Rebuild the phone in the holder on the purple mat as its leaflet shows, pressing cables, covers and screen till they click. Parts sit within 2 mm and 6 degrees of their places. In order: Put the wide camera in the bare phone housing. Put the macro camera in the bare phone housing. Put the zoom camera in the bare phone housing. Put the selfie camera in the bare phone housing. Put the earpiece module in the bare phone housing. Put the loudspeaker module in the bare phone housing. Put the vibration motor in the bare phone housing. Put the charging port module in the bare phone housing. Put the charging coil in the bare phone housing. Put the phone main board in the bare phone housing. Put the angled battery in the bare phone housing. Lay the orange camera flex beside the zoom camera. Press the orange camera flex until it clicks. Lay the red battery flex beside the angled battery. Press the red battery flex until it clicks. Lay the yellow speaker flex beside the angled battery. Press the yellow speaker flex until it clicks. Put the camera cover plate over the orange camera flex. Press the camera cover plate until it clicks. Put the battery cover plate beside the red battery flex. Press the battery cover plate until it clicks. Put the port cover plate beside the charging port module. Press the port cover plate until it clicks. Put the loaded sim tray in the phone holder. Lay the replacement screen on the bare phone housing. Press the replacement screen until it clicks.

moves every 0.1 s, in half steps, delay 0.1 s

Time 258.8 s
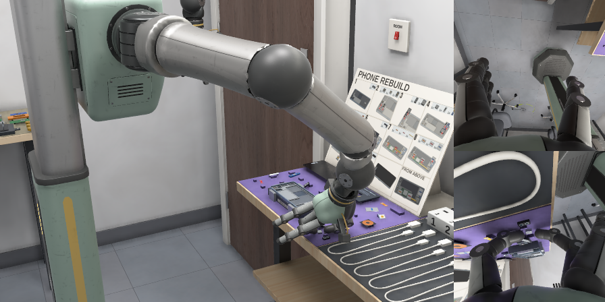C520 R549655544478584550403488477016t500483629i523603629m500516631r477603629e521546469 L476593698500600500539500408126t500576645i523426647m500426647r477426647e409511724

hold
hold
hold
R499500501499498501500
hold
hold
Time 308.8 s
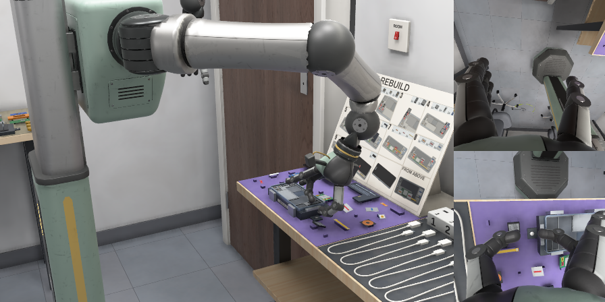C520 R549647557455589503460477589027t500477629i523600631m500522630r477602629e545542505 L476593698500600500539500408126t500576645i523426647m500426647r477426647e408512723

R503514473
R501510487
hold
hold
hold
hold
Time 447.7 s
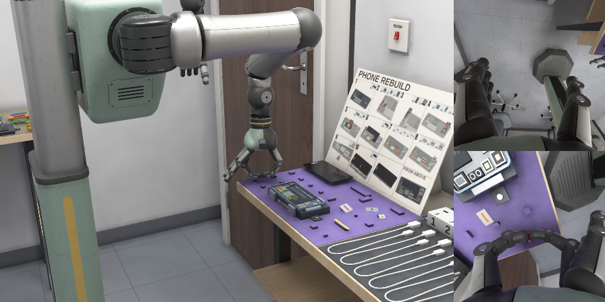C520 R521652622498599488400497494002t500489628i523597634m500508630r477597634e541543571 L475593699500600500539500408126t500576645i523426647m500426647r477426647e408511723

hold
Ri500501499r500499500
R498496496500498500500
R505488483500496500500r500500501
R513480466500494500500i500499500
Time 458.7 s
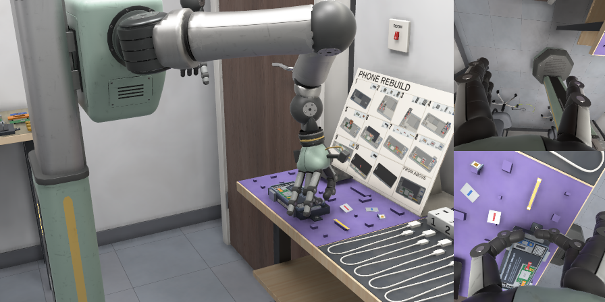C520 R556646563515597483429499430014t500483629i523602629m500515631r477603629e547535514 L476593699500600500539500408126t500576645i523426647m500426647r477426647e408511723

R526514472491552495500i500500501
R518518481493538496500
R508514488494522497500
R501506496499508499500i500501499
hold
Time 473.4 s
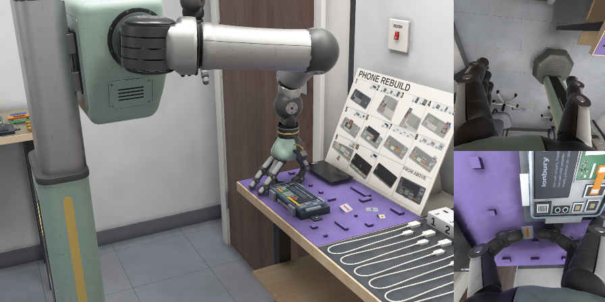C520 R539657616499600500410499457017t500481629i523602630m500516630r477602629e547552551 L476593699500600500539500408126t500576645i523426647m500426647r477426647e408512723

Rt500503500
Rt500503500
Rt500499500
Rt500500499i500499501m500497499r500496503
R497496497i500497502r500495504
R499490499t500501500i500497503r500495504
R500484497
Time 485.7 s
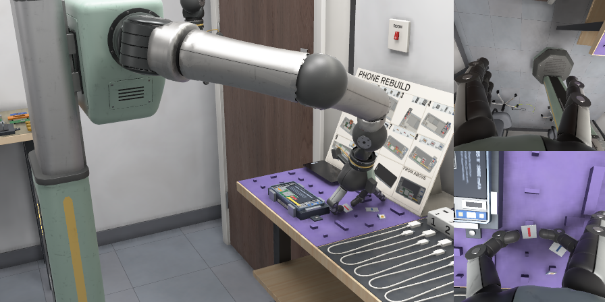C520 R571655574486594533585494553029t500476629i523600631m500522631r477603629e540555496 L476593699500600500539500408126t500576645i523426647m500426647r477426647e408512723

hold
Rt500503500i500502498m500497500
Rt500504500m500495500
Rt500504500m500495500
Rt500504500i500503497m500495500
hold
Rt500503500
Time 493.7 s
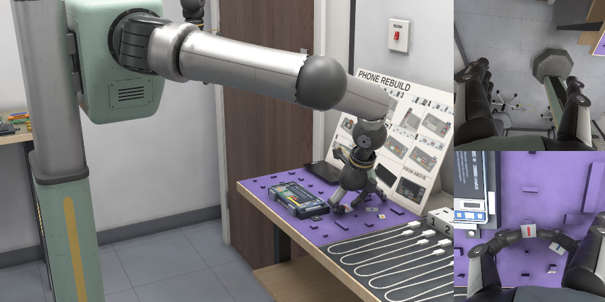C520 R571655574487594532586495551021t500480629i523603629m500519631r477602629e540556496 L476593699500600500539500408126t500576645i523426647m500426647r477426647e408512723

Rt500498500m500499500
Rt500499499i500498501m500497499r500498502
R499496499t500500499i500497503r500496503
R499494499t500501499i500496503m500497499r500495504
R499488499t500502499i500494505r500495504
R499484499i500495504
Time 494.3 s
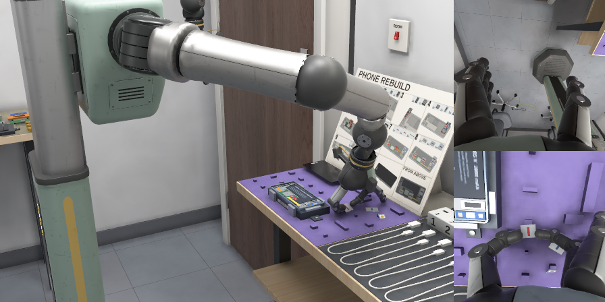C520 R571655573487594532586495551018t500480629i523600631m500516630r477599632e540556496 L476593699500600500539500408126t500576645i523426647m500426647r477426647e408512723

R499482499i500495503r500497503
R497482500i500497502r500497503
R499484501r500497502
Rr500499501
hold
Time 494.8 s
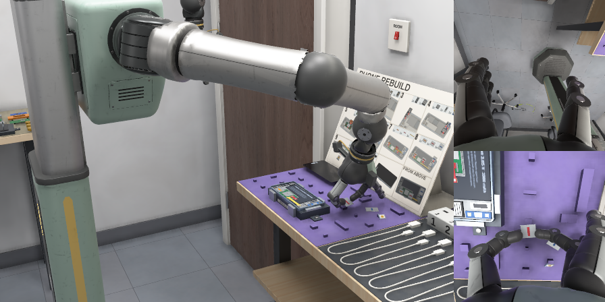C520 R571651574487594532586495551018t500480629i523593636m500516631r477594636e540554495 L476593699500600500539500408126t500576645i523426647m500426647r477426647e408512723

hold
R489486500497474497500r500502498e512484519
R479474505494448497500e520472538
R475476509493434496500e523474549
R471486508493426493500e523478552
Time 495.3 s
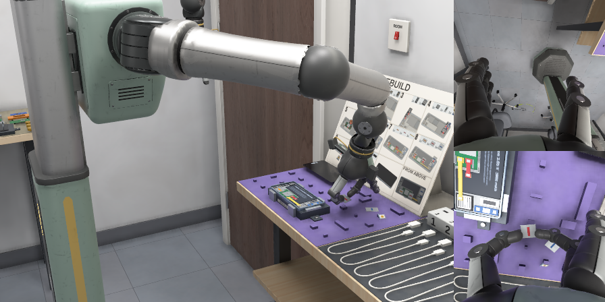C520 R569648574483595527575495566018t500480629i523593636m500516631r477594637e542551499 L476593698500600500539500408126t500576645i523426647m500426647r477426647e408511723

R469488507493424493500e523480554
R469490507496424493500e520480552
R468494508497424492500e516478548
R468494508497424492500
R469494507497424492500
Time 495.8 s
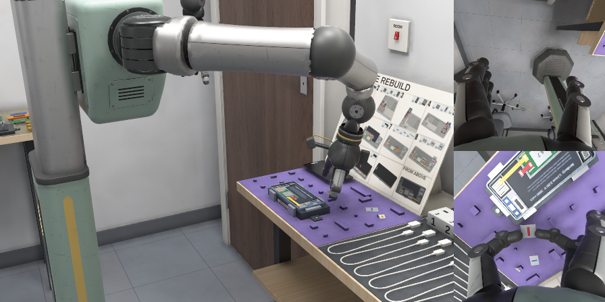C520 R561645576477597507512495599018t500480629i523593636m500516631r477593638e547545511 L476593699500600500539500408126t500576645i523426647m500426647r477426647e408511723

R469496507500426492500
R468496505501424490500
R466498507503422491500e506480525
R466498507504424493500e504480523
R466498507504424493500e503482517
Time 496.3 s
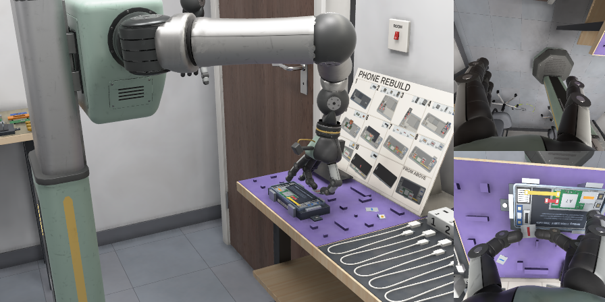C520 R553645578486599493443497582018t500480629i523593636m500516631r477592638e548540519 L476593699500600500539500408126t500576645i523426647m500426647r477426647e408511723

R468500505505424494500
R468500505507426496500
R468502502508426494500
R468502502510424495500
R469504504510424498500e499490499
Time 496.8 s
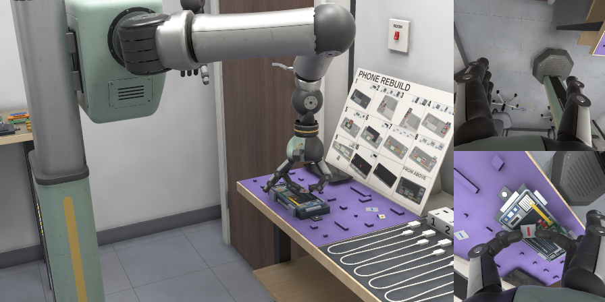C520 R545645579497600493403499523018t500480629i523593636m500516631r477592638e549537521 L476593699500600500539500408126t500576645i523426647m500426647r477426647e408511723

R469506504508426500500
R475510504506440500500
R482512502506458500500
R490508499504478501500
hold
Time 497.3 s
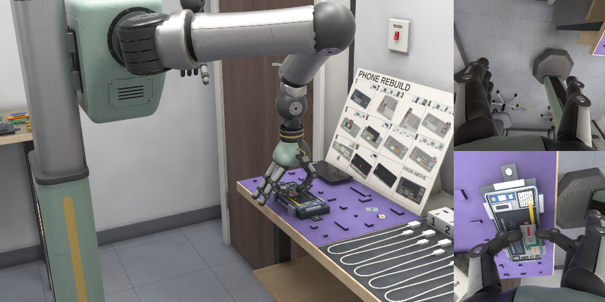C520 R538647581500600500407500464018t500480629i523593636m500516631r477592638e548536520 L476593699500600500539500408126t500576645i523426647m500426647r477426647e408511723

R500500497500500500500
hold
hold
R499502499500500500500
R499504499
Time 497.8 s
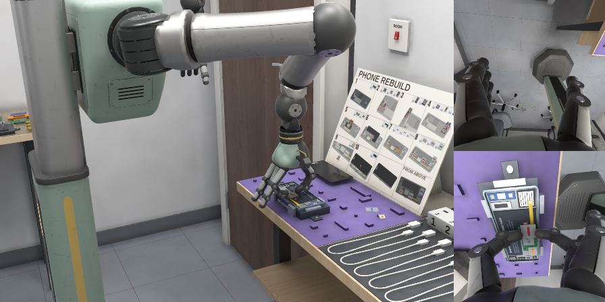C520 R537648581500600500408500461018t500480629i523593636m500516631r477592638e548536520 L476593699500600500539500408126t500576645i523426647m500426647r477426647e408511723

R499506499
R498506496
hold
R499500499
hold
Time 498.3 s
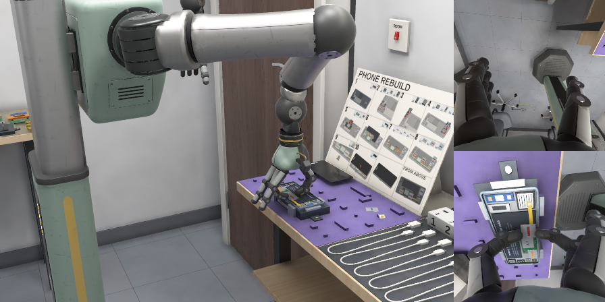C520 R537650581500600500408500461018t500480629i523593636m500516631r477592638e548537520 L476593699500600500539500408126t500576645i523426647m500426647r477426647e408511723

hold
Rt500501500r500504497
Rm500499500r500501499
Rt500499500m500501500r500500501
hold
Rt500498500m500502500r500501499
Rm500502500r500501500
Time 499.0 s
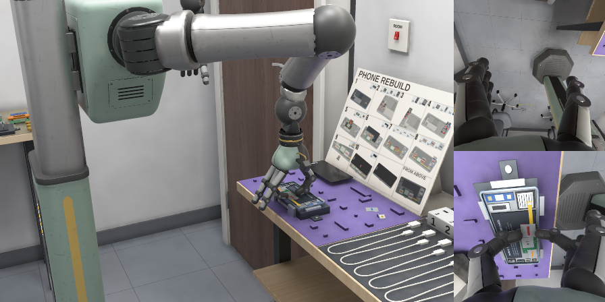C520 R537650581500600500408500461019t500480629i523593636m500516630r477591638e549537520 L476593699500600500539500408126t500576645i523426647m500426647r477426647e408511723

Rt500497500m500504500r500501499
Rt500498500
Rt500499500m500502500
Ri500502498m500501500r500505496
R499498499
R499494499i500502499
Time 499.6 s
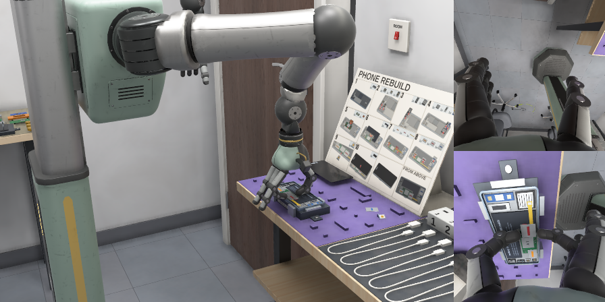C520 R537650581500600500408500461025t500477629i523593636m500520630r477589640e549537520 L476593699500600500539500408126t500576645i523426647m500426647r477426647e408511723

R499488499i500502499r500507495
R499484499i500504497r500508494
R500482497i500505496r500505496
R500488497i500505496r500504496
R499494499r500504496
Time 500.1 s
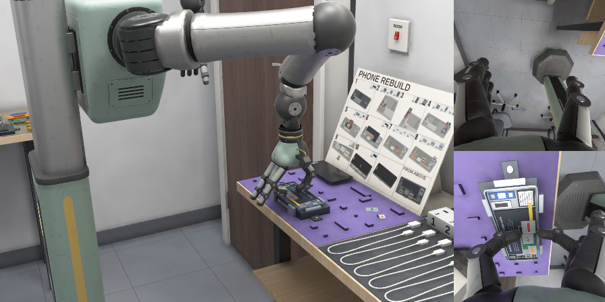C520 R537647581500600500408500461025t500477629i523599633m500520630r477595636e548535519 L476593699500600500539500408126t500576645i523426647m500426647r477426647e408511723

Ri500502498r500506495
Rr500505496
Rt500502500m500499500r500508493
R499500499t500505500m500495500
R499502499t500505500
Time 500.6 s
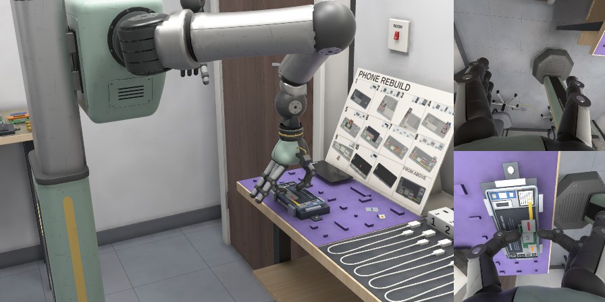C520 R537646581500600500408500461025t500478629i523602629m500520630r477597634e548535519 L476593699500600500539500408126t500576645i523426647m500426647r477426647e408511723

R500504497t500504500m500495500
R500504497t500503500m500495500
R500504497499500501500t500503500m500495500
Rt500504499m500495500
R499502499m500495500
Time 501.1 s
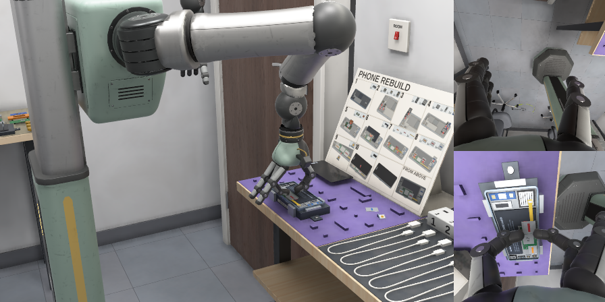C520 R537647581499600500408499461012t500483629i523602629m500513630r477599633e548536519 L476593699500600500539500408126t500576645i523426647m500426647r477426647e408511723

R499504499t500504500m500495500
R500504497t500504500m500495500
R500504497t500504500m500496500
R497506497t500504500
R497506497t500505500
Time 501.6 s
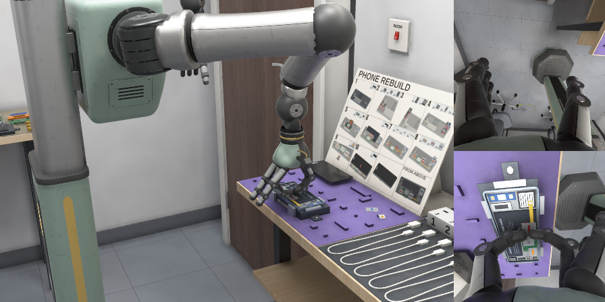C520 R538648581499600499408499461000t500488629i523602629m500506631r477599633e548537520 L476593699500600500539500408126t500576645i523426647m500426647r477426647e408511723

R499508499t500505500
R499510499t500502498m500496497
R499512499t500504496i500496503m500490494r500501499
R497516497t500512491i500495504m500478484r500499500
R497518497t500519486i500494505m500471474r500497502
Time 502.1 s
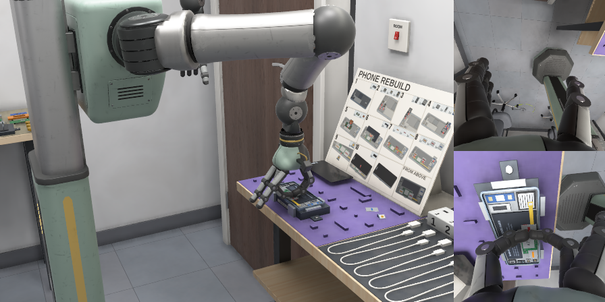C520 R538650581499600500408499461000t500491628i523601630m500505629r477599633e549538520 L475593699500600500539500408126t500576645i523426647m500426647r477426647e408511723

R498518496t500519486i500494505m500471474r500496503
Ri500494505m500471475r500497502
R497514497t500518487i500493505r500498501
R497500497i500493504r500499500
R498486496i500493504r500501499
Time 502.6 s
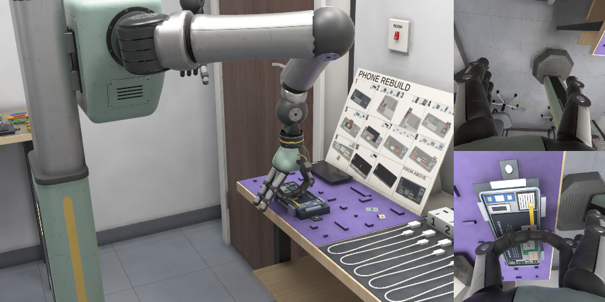C520 R538651581499600500408499461000t500492626i523592637m500504627r477588641e549538520 L475593699500600500539500408126t500576645i523426647m500426647r477426647e408511723

R498474496i500493504
R497472497i500493504m500471474
R497482500t500519486i500493504r500504497
Ri500494503
Rm500471473
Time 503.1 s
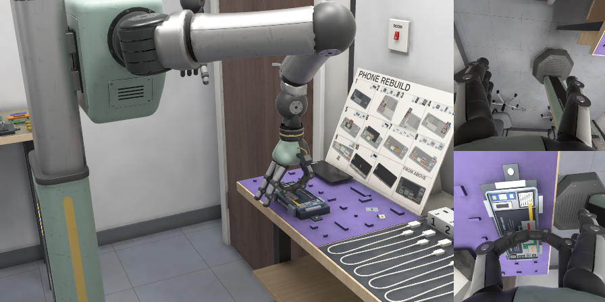C520 R537646580499600499408499461000t500492627i523581643m500503629r477584643e548536519 L475593699500600500539500408126t500576645i523426647m500426647r477426647e408511723

Rt500519485
R503496497m500471473r500505497
R515488495500504500500t500510491i500506497m500481483r500508495e499484499
R534480493500508500500t500493499i500514492m500504497r500513491e497482492
R559480490500512500500t500481503i500518489m500522502r500515489e497488483
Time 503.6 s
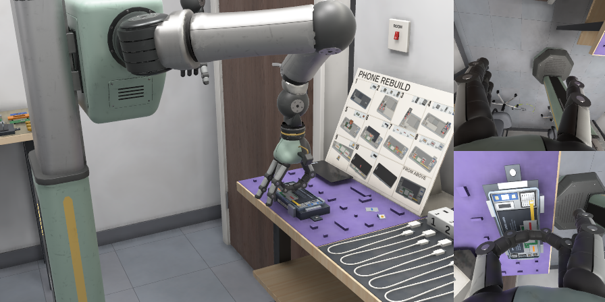C520 R539645580499600499407499462000t500492627i523579645m500503629r477587641e548534519 L476593699500600500539500408126t500576645i523426647m500426647r477426647e408511723

R580486485500516500500t500480502i500516489m500524503e497494483
R593494483500518500500t500485502i500512491r500507494e498498490
R597500481500520500500m500508501e500504500
R596504483500520500500t500497500i500504497r500503497e502504507
R589508485501518499500t500499500
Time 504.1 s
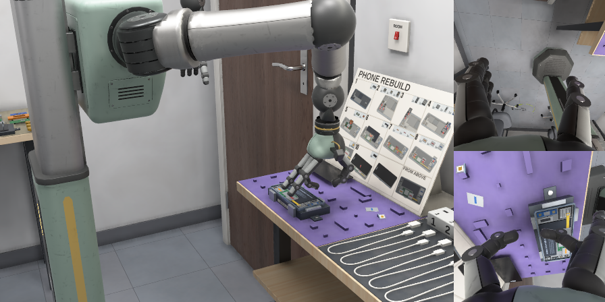C520 R561642577498600499403498477035t500473629i523601631m500526631r477601631e547533515 L476593699500600500539500408126t500576645i523426647m500426647r477426647e408511723

R582512486501518499500r500502498
R570516487500516497500m500499500
R558520488499512499500t500501501r500504496
R544524492500508500500r500503497
R530526495501506499500t500501500r500503497
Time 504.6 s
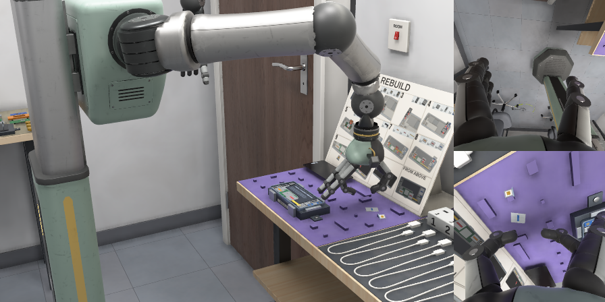C520 R582647574498600500400498492036t500472629i523603629m500526631r477600631e548536520 L476593699500600500539500408126t500576645i523426647m500426647r477426647e408512723

R514526497
R503516497
hold
R499498499
hold
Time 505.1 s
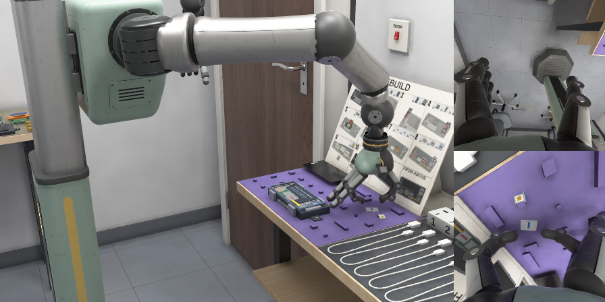C520 R587652573498600500400498495035t500473629i523603629m500525631r477600631e549540522 L476593699500600500539500408126t500576645i523426647m500426647r477426647e408512723

R500500500
R499510499500502500500
R499522499
R499524499
R499518499
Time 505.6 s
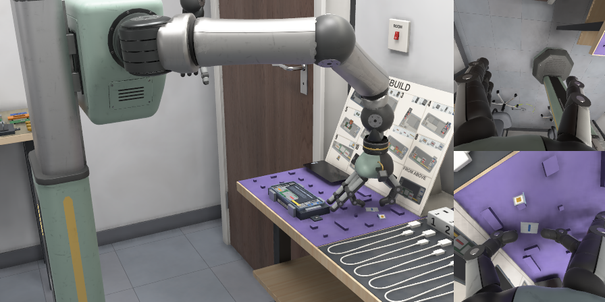C520 R587655573498600500400498496035t500473629i523603629m500525631r477600631e549542523 L476593699500600500539500408126t500576645i523426647m500426647r477426647e408512723

R499508499
hold
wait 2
Rt500503500m500497500r500502498
Rt500504500m500495500
hold
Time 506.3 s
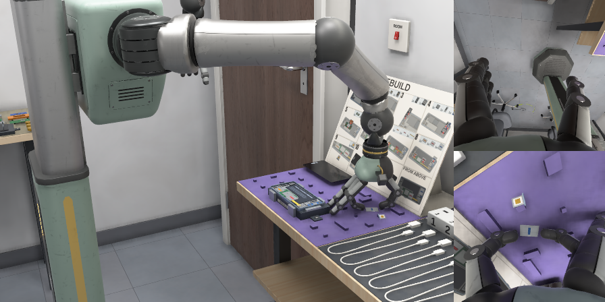C520 R587657573499600500400499495033t500474629i523603629m500524630r477600632e549543524 L476593699500600500539500408126t500576645i523426647m500426647r477426647e408512723

Rt500504500m500495500
hold
hold
Rt500503500
Rt500498500
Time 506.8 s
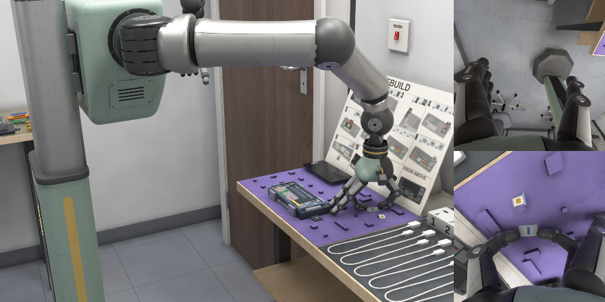C520 R587657573499600500400499495024t500477629i523603629m500519631r477600632e549543524 L476593699500600500539500408126t500576645i523426647m500426647r477426647e408512723

Rt500500499i500498501m500497499r500501499
Ri500497503r500499500
R497498497t500501500i500496503m500497499r500499501
R499492499t500502500i500494505r500499501
R500486497i500495504
R500484497i500496503m500497499
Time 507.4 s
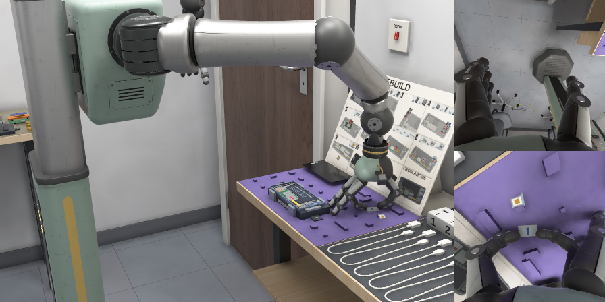C520 R587656573498600500400498495024t500476629i523598633m500518630r477598633e549543524 L476593699500600500539500408126t500576645i523426647m500426647r477426647e408512723

R499482499r500499500
R499480501
R500484500
R499492499i500499501r500497502
hold
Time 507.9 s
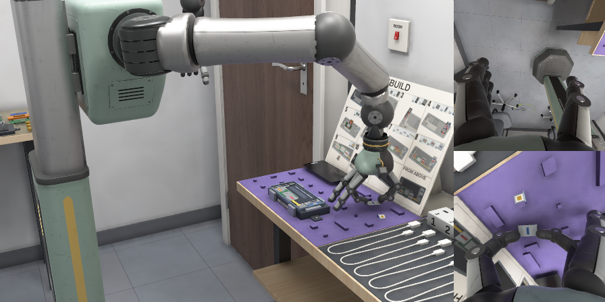C520 R587652573499600500400499495024t500476629i523594636m500518630r477596634e549541523 L476593699500600500539500408126t500576645i523426647m500426647r477426647e408512723

hold
R487480499500496500500
R470462499500492500500i500501499r500499501e497470489
R443460499500484500500
R419470498500478500500
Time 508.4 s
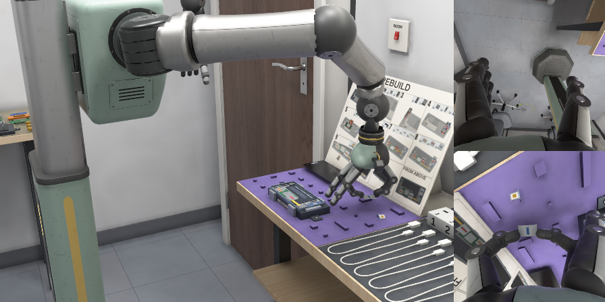C520 R582647573499600500400499491024t500476629i523593637m500518630r477593636e549537520 L476593699500600500539500408126t500576645i523426647m500426647r477426647e408512723

R408482499500474500500i500499500
R409492500500474500500
R418500500499476501500
R429504499499480501500
R441508499500484500500
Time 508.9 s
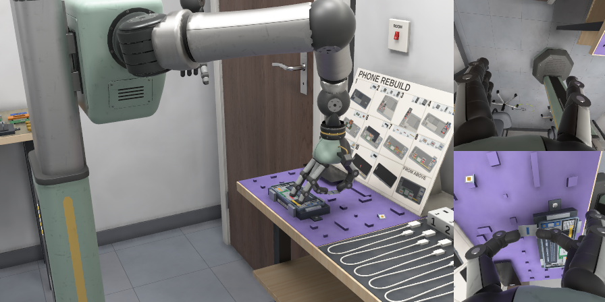C520 R559644573499600499405499468024t500476629i523592637m500518630r477593637e547533512 L476593699500600500539500408126t500576645i523426647m500426647r477426647e408512723

R453512500501488501500e500500503
R469516498501492501500e502504507
R483516498499494501500
R492510500
R497502500
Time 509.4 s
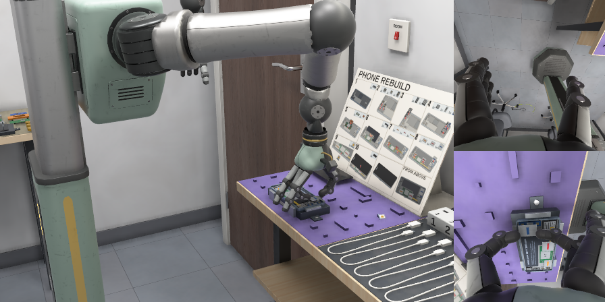C520 R550648573499600499408498460024t500476629i523592637m500518630r477593637e547534512 L476593699500600500539500408126t500576645i523426647m500426647r477426647e408511723

hold
hold
R499502499501500499500
R499504499501502499500
R498506496
R500506497
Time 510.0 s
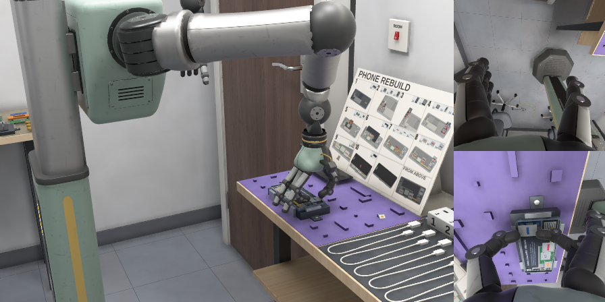C520 R550649573499600499408499460024t500476629i523592637m500518630r477593637e547535513 L476593699500600500539500408126t500576645i523426647m500426647r477426647e408512723

hold
hold
hold
Rm500499500
Rt500500499m500499500
Rt500499500m500501500
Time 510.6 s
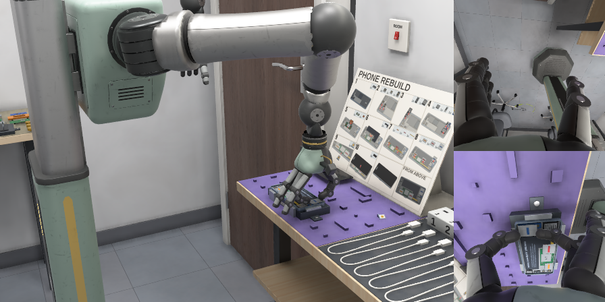C520 R550649573499600499408499461024t500477629i523592637m500518631r477593637e547535513 L476593699500600500539500408126t500576645i523426647m500426647r477426647e408512723

hold
Rt500498501i500501500m500502500r500501500
Rt500497500i500505497m500505500r500505496
Rt500499500i500507495r500506495
Ri500507495
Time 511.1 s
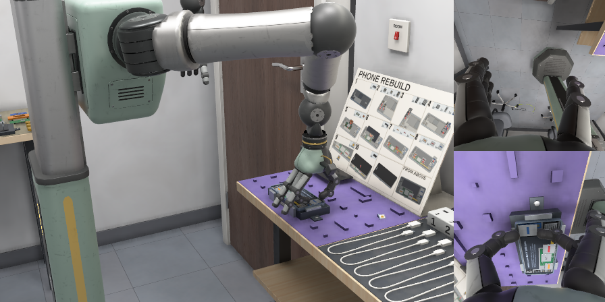C520 R550649573499600499408499461028t500475629i523595635m500520631r477596635e547535513 L476593699500600500539500408126t500576645i523426647m500426647r477426647e408512723

Ri500505496r500503497
hold
R497496497i500501499r500504497
R499492499
R499486499r500505496
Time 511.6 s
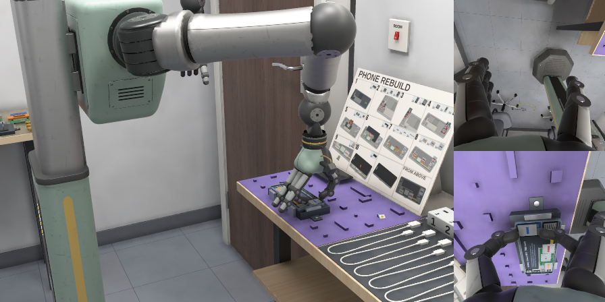C520 R550649573499600499408499461031t500475629i523602630m500523631r477596635e547535513 L476593699500600500539500408126t500576645i523426647m500426647r477426647e408512723

R499482499i500502498r500504496
R499484499r500504496
hold
R499496499r500502498
hold
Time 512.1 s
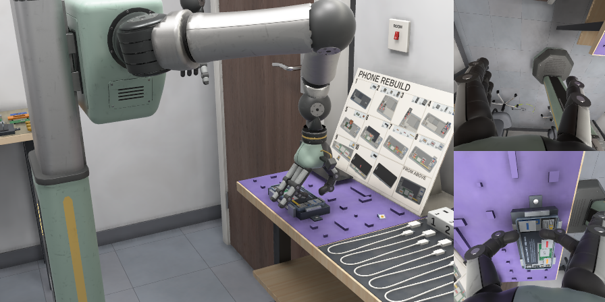C520 R550646573499600499408499461031t500475629i523601631m500523631r477598633e547534512 L476593699500600500539500408126t500576645i523426647m500426647r477426647e408512723

hold
R500500497t500504500i500502498m500496500r500506495
R500502497t500505500m500495500
R499504499m500495500
R500504500t500503500i500502498m500495500
R501502499t500503500m500495500
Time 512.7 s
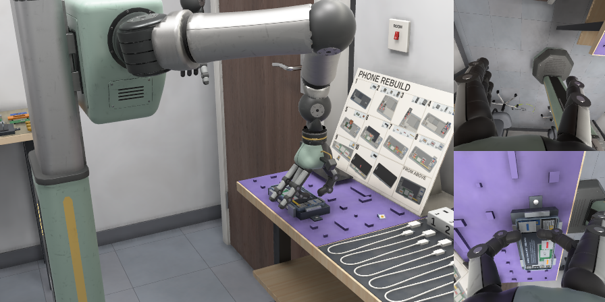C520 R550647573499600499408499461022t500479629i523601631m500518631r477602630e547534512 L476593699500600500539500408126t500576645i523426647m500426647r477426647e408512723

R500502497t500503500m500495500
R499502499t500503500m500495500
R499502499t500504500m500495500
R499502499t500504500m500495500
R500504497501500501500t500504500m500495500
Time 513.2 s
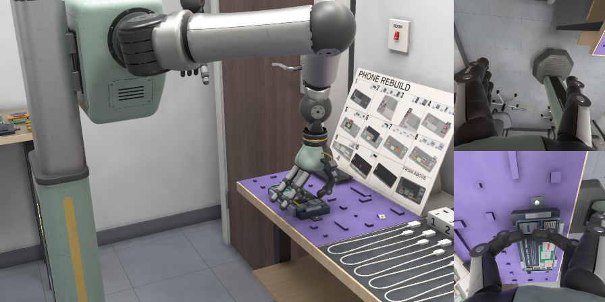C520 R551648573499600499408499461011t500483629i523600631m500511631r477603629e547535512 L476593699500600500539500408126t500576645i523426647m500426647r477426647e408512723

Rt500505500m500495500
R499502499m500495500
R499504499t500505499
R499508499t500505499
R499510499t500505500
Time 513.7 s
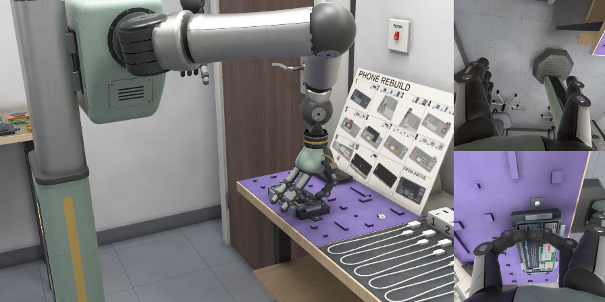C520 R551649573498600500408498461000t500489629i523600631m500505631r477603629e547535512 L476593699500600500539500408126t500576645i523426647m500426647r477426647e408512723

R499508499t500505500
R499512499t500503498i500502498m500493496r500499500
R497516497t500511491i500499501m500480485r500497503e501518501
R497520497t500518485i500496503m500471474r500494505e501524499
R496520496t500519485i500494505m500470473r500494505e501524496
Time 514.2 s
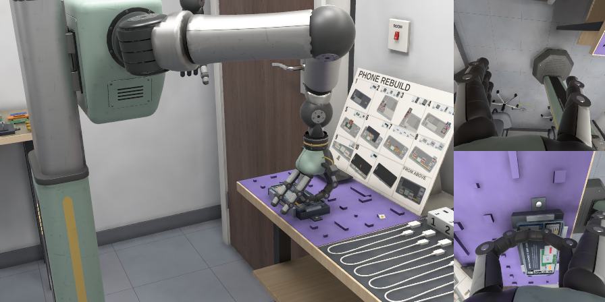C520 R551650573499600500408499461000t500492627i523599632m500504628r477601630e547537512 L475593699500600500539500408126t500576645i523426647m500426647r477426647e408511723

R496518496t500518487i500493505m500470475r500492506e501518499
R496514496i500493505r500494504e501514499
R496500496i500494504r500497502e500502500
R496486496i500494504
R497476497i500495503m500471474r500502499
